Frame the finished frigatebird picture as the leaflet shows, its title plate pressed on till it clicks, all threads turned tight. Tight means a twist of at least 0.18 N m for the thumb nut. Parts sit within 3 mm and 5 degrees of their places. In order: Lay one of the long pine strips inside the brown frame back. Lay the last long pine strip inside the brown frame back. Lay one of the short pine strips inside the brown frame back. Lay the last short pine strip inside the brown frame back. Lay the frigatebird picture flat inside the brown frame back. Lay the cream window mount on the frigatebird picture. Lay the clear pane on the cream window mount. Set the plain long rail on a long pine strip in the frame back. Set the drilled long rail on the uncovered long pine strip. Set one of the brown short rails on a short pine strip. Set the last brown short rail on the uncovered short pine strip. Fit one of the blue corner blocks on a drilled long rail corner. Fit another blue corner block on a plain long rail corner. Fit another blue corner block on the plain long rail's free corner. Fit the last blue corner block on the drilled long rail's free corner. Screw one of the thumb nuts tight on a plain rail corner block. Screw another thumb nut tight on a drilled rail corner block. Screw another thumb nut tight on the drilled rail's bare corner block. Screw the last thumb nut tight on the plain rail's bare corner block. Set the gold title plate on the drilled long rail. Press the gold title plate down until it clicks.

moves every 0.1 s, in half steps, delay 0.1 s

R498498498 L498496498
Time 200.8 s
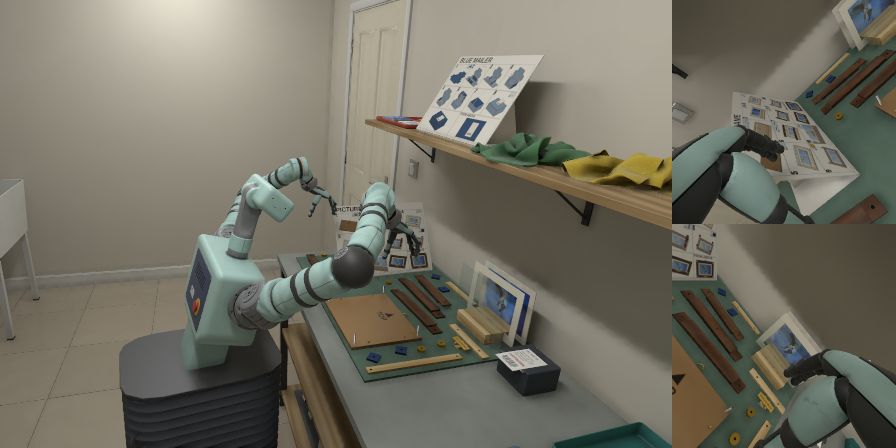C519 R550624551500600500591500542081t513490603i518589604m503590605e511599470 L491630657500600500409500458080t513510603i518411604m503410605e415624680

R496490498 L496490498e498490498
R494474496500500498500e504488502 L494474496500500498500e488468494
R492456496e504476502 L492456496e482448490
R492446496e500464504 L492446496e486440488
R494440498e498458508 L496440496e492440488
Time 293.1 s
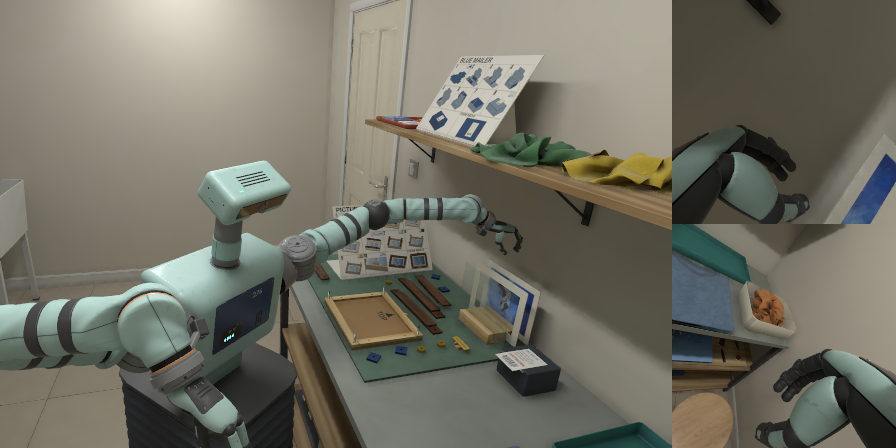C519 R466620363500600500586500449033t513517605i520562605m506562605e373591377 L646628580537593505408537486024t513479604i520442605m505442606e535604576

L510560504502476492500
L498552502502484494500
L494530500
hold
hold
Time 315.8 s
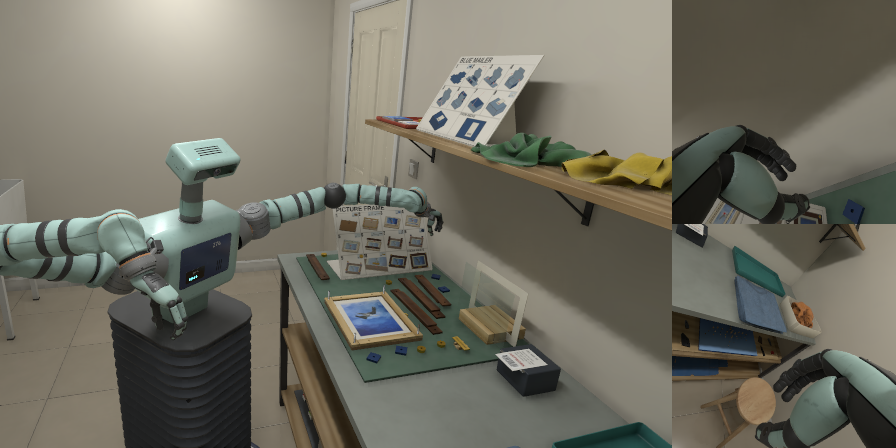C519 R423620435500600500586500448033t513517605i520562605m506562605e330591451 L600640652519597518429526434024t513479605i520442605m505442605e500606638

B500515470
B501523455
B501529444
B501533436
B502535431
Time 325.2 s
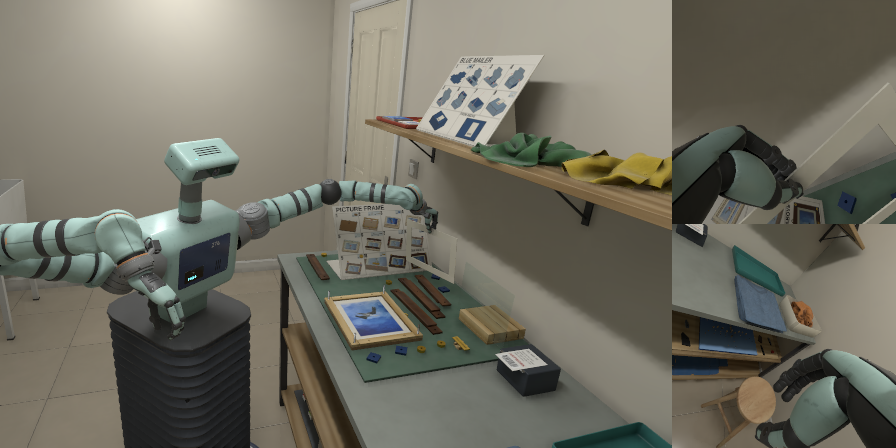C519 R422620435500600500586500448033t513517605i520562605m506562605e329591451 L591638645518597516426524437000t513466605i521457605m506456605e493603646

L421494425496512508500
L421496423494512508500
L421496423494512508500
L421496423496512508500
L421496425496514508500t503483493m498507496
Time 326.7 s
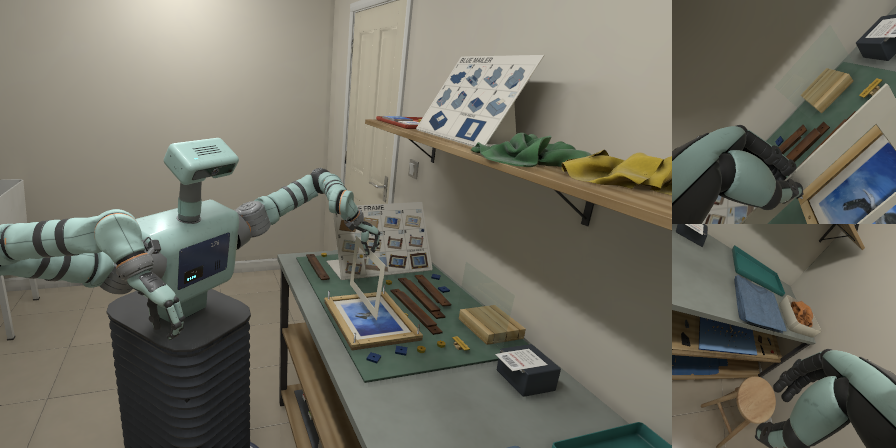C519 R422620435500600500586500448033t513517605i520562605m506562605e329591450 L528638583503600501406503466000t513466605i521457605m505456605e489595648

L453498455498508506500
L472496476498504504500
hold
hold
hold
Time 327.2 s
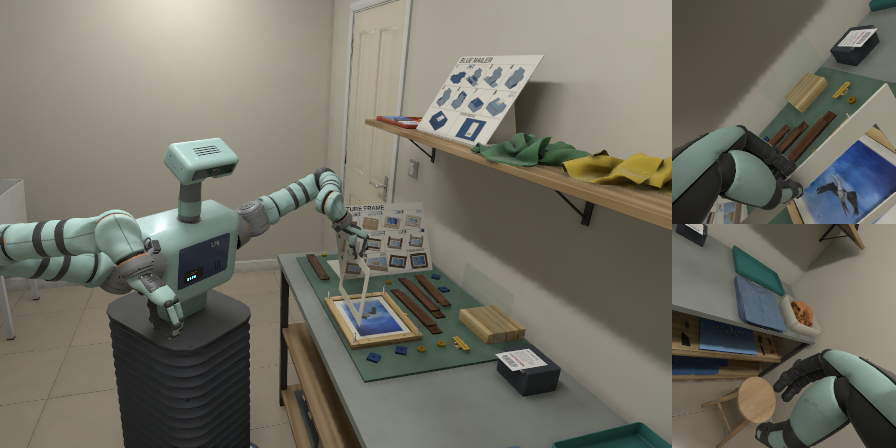C519 R422620435500600500586500448033t513517605i520562605m506562605e329591451 L521638576500600500405500470000t513466605i521457605m505456605e491594644

hold
hold
L500498500
L500498502
L500498502
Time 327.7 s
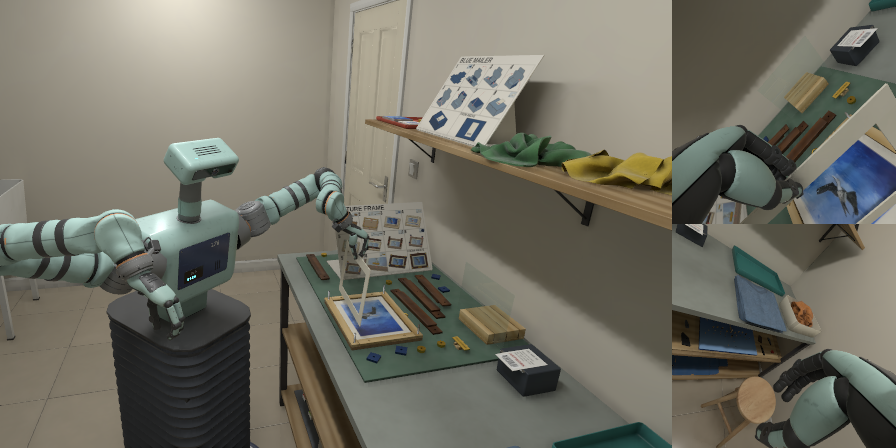C519 R422620435500600500586500448033t513517605i520562605m506562605e329591451 L522638576500600500405500470000t513466605i521457605m505456605e491594644

hold
hold
L488512506496496498500
L478528508494490498500
L482534506i496509496m500506497
L492532504498496500500
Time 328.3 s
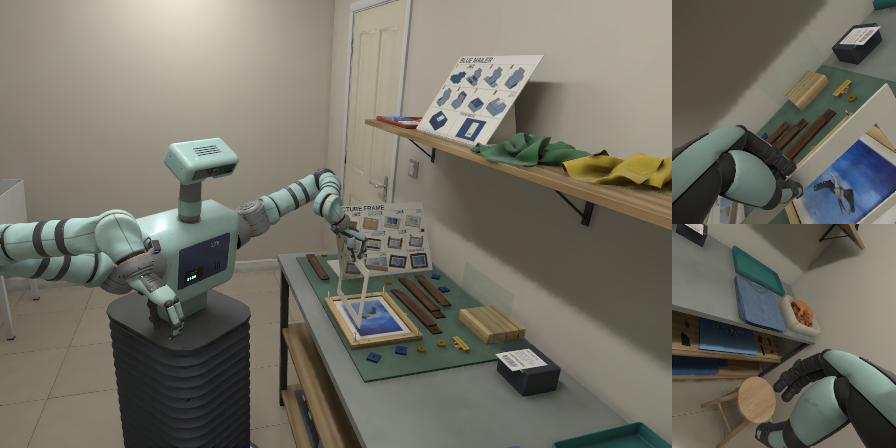C519 R422620435500600500586500448033t513517605i520562605m506562605e329591451 L519642577501600498406500466000t513466605i521457605m505456605e491595645

L498520502
L498506502
Li499508497
hold
hold
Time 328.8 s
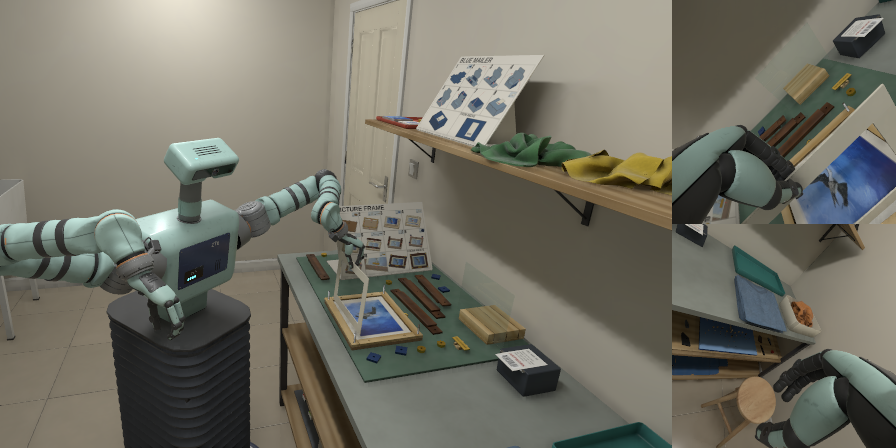C519 R422620435500600500586500448033t513517605i520562605m506562605e329591451 L519646577501600497406500465000t513466605i519457606m505456605e492596645

hold
L500502498500506500500t503486494m500504497
L500504494500510502500t503488496i499507497m500503498
L500502496t502490496i499506497
L500500500498502500500t502491497i499505498m499503499
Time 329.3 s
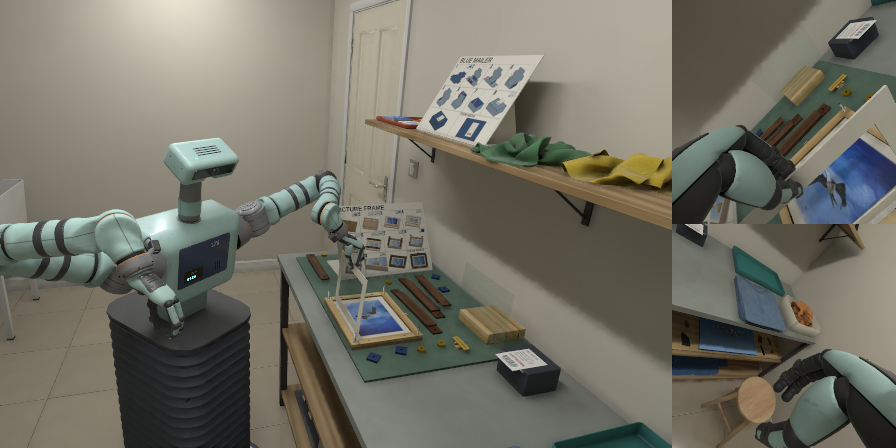C519 R422620435500600500586500448033t513517605i520562605m506562605e329591451 L519647576500600497405499469000t513466605i520457606m506455605e492596645

L498504502t502492497i498504498m499502499
L498506502
L498504506
L496500508t502493498i499504499
L498500504502500500500
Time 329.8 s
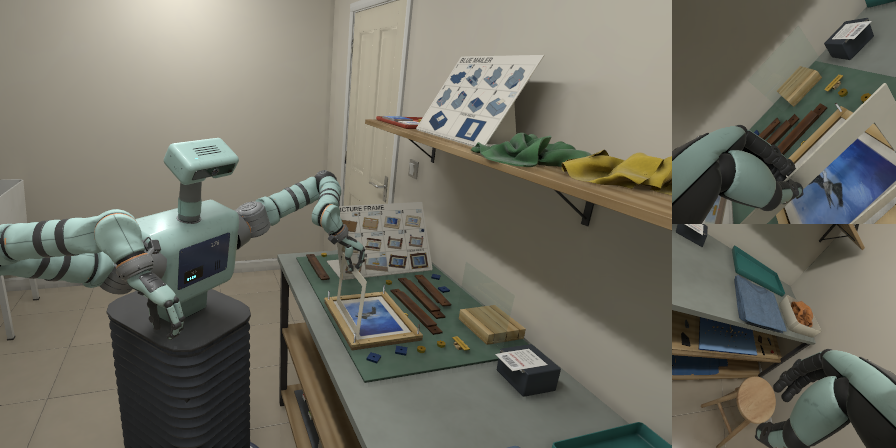C519 R422620435500600500586500448033t513517605i520562605m506562605e329591451 L519649577500600496405499469000t513466604i519456605m505455605e491597646

L500504498
L500504494502500502500t501493498
L504502496502500502500
L520502504500500508500
L540506515496500516500
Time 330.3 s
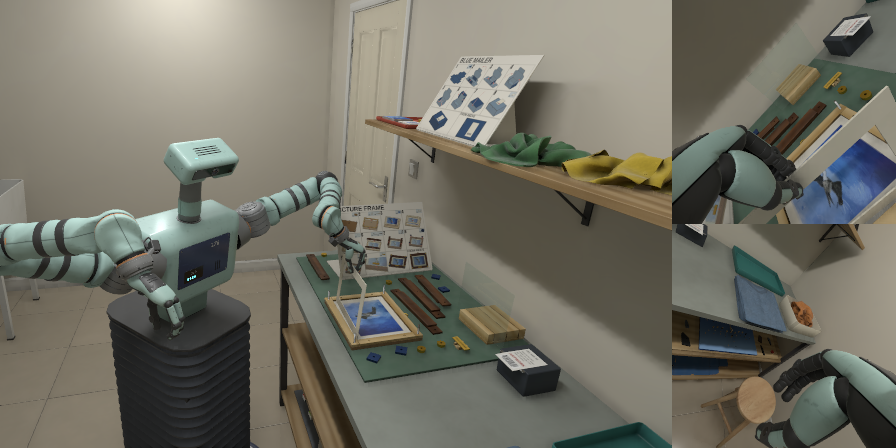C519 R422620435500600500586500448033t513517605i520562605m506562605e329591451 L520650576498600498405498470000t513467605i520456606m505455605e493597645

L554512519494500520500
L560516521492500522500
L560522521492500524500
L556528521492502524500
L554532521492502524500
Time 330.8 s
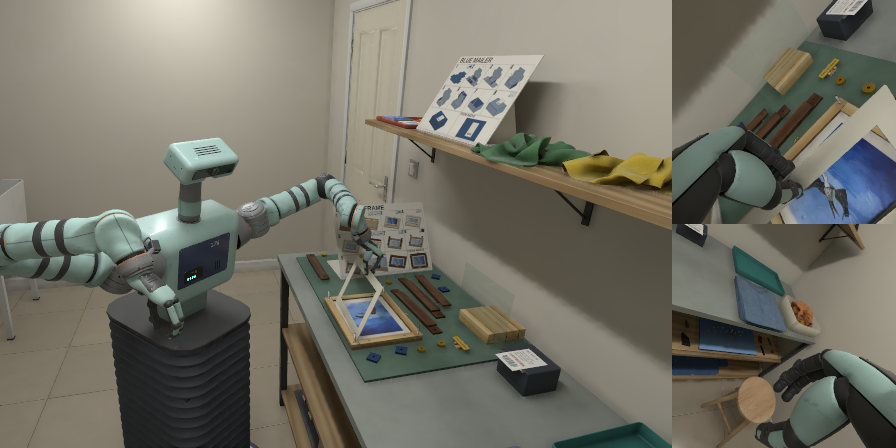C519 R422620435500600500586500448033t513517605i520562605m506562605e329591451 L535654580477597492408476470000t513466605i520456606m505455605e493601646

L552538521492500524500
L548542519494500522500
L544546519494500522500
L540552517492500524500
L536554515492500524500
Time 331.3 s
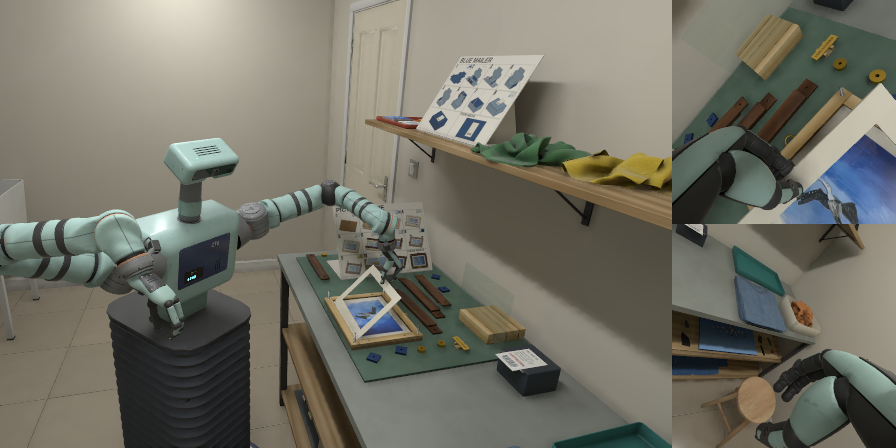C519 R422620435500600500586500448033t513517605i520562605m506562605e329590451 L548666585455588486416453473000t513466605i520455606m505455605e498607640

L530556510494500524500
L526558508494500522500
L522562508492500522500
L518562508492502522500
L512556506494502520500t500494498m500502500
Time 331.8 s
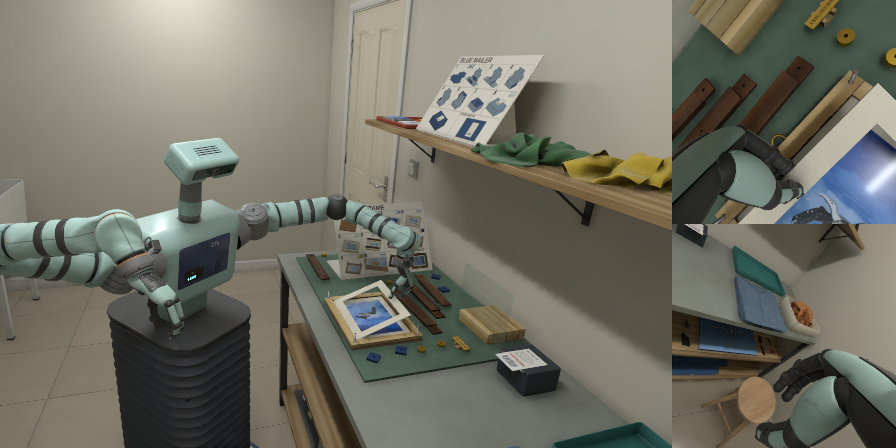C519 R422620435500600500586500448033t513517605i520562605m506562605e329590451 L556682587436574480429433478000t513467605i520454606m505454605e505619629

L506544502496500516500
L502524500498500508500
hold
hold
hold
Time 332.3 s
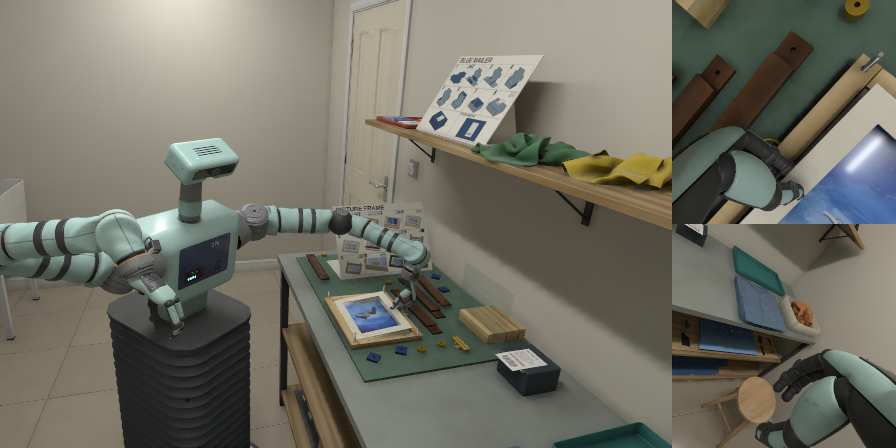C519 R422620435500600500586500448033t513517605i520562605m506562605e329590451 L557689588429567478436425480000t513468605i520454606m505455606e507625623

L496498500502500492500t500494498i499505498m500500499
L496496500506500482500t500498500i500502500m500500499
L496494500508500476500t500501500i500499500m500499500e488472534
L494494500508500470500t500501500m500499500
L494494500508500468500t500502500i499500499m500499500
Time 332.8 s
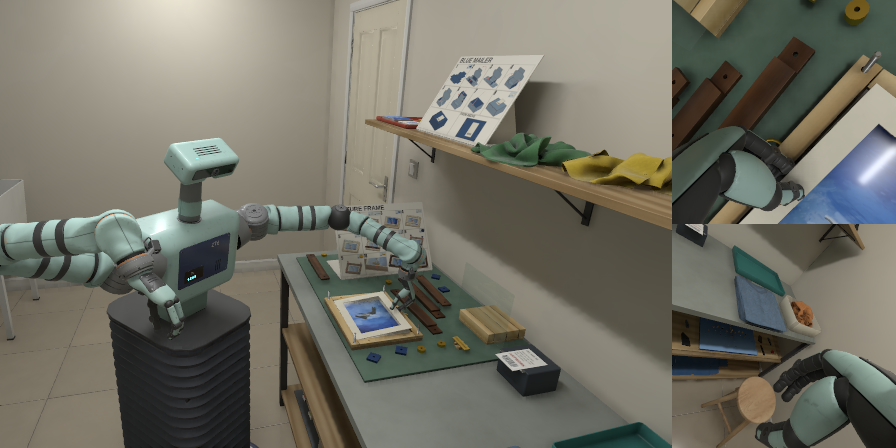C519 R422620435500600500586500448033t513517605i520562605m506562605e329591451 L557689588438577481427436477004t513469605i521451607m505454606e505620630

L494494500508500468500t500503500i499499500m500498500
L494494500508500470500t500506500i499495499m500495500
L494494500508500472500t500512499i500490498m500489499
L496494500506500476500t500514499i499488497m500487498
L496496498504500484500t500510499i500493499
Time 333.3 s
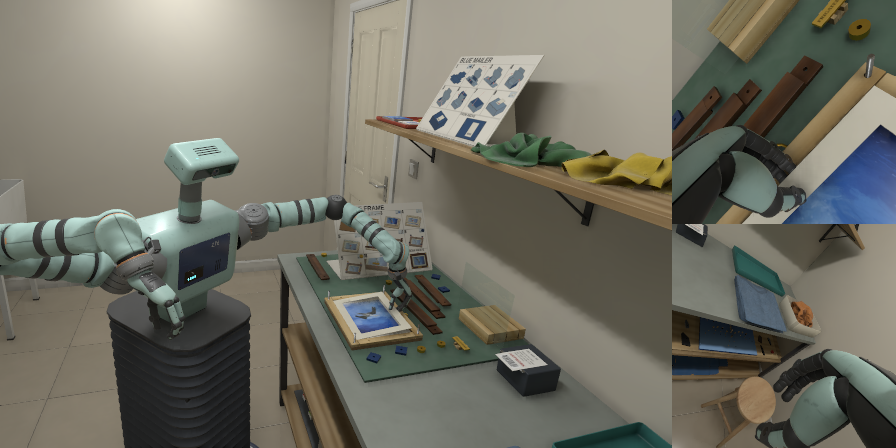C519 R422620435500600500586500448033t513517605i520562605m506562605e329591451 L557689588462592488412460473019t513477605i520445606m505445606e501615637

L498496500502500492500t500502500i500498500m500497500
Lm500502501
Lt500497501i500502501
Lt500498500i500501500m500502500
hold
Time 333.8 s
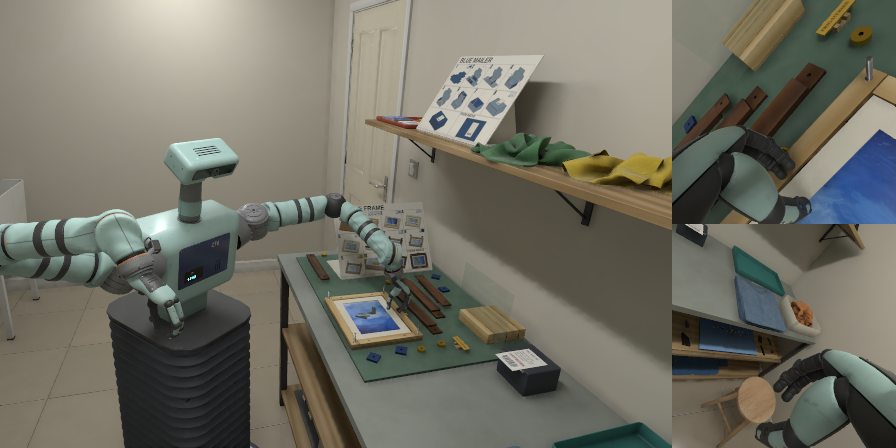C519 R422620435500600500586500448033t513517605i520562605m506562605e329591451 L557689588467594490410466472026t513480605i520441605m505441605e501615638

hold
L494500500
L490500498
L490490498
L492480500
L498468500
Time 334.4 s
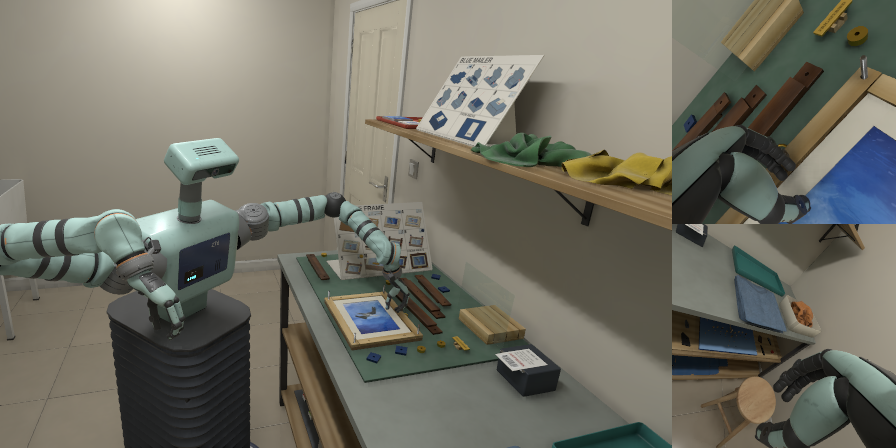C519 R422620435500600500586500448033t513517605i520562605m506562605e329591451 L556688587467594490410466472026t513480604i520441605m505442605e501614638

L500462502
L498474502
hold
hold
hold
L504466502502500498500t500499500m500501500
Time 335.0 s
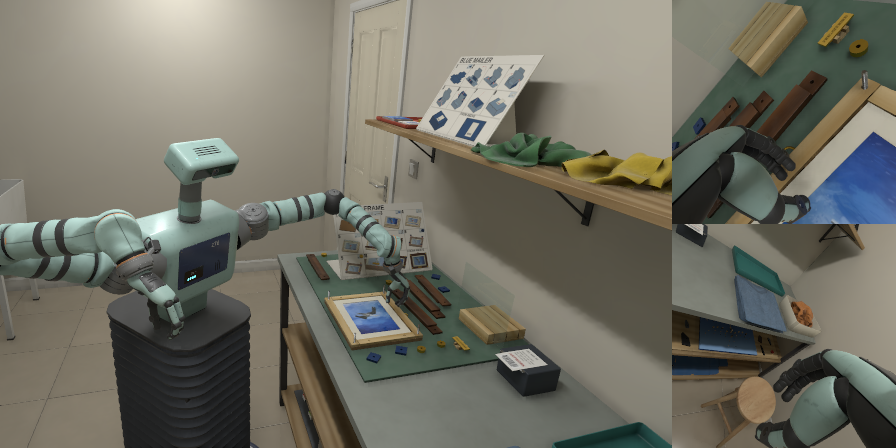C519 R422620435500600500586500448033t513517605i520562605m506562605e329591451 L556683587467594490410466472026t513480604i520441605m505442605e500612639

L514434502502500494500t500495499i500502500m500503499
L538422505504498484500t500499500i500499500m500501500
L564422507508498474500t500495499i500502500m500502499
L576426509510500468500t500501500i501500500m500499500e510484472
L580430509510500466500i500501500
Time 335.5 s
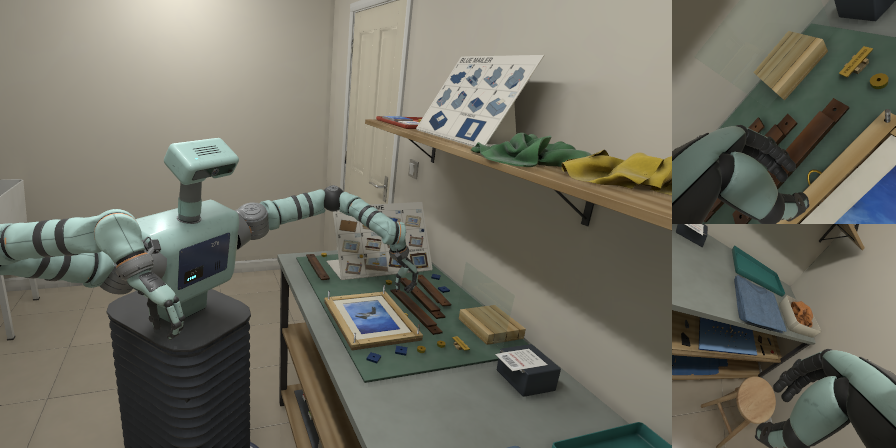C519 R422620435500600500586500448033t513517605i520562605m506562605e329591451 L567666588481598494407480470021t513477604i520442605m505444605e500607636

L582430509511500464500m500499501
L582430511511498464500
L582430509512498466500
L578432509510500466500
L564444507508500470500
